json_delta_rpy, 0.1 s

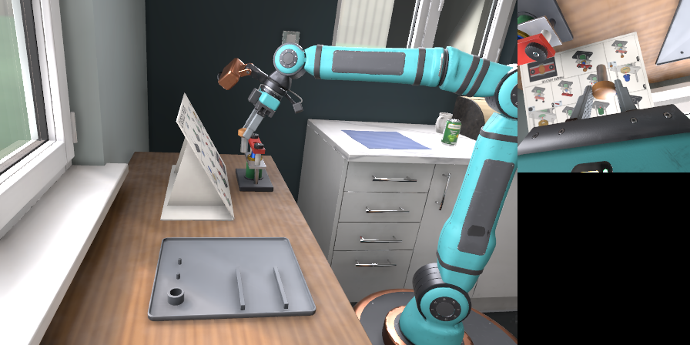R 637 -206 214, 47 0 -88, 2 100 1, 39. Camera 784 800 473, -17 -92 -35, -98 16 8

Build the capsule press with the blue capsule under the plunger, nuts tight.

{"arm": {"position": {"x": -8.8, "y": -22.3, "z": 4.9}, "grip": 0.26}}
